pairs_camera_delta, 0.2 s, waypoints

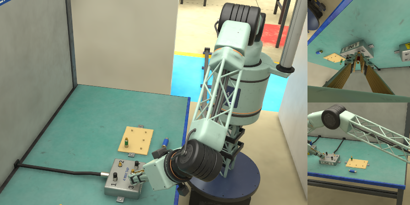R -56 246 1130, -50 30 81, -75 31 -58, 12. Base. Camera 1771, 5 -85 -53

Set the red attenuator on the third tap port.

position x=+0 y=+3 z=+2 grip=-12 | base forward=+0 left=+0 turn_left=+0.0
